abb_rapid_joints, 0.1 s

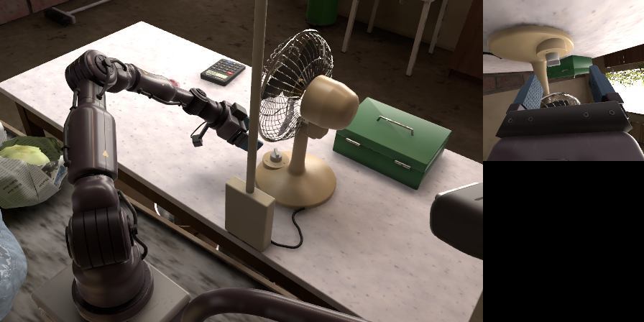R joints -54 66 -44 86 -23 25 98, 530 115 104, 58 -50 -64, 65 76 0, 80. Camera -228 -420 833, 60 45 -66, 62 -79 3
MoveAbsJ [-54.3,65.9,-43.8,86.0,-23.0,24.7,98.1], vmax, fine, tool0;
g_MoveTo 79.8;

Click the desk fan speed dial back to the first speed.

MoveAbsJ [-56.4,63.6,-42.7,85.7,-24.2,28.5,99.0], vmax, fine, tool0;
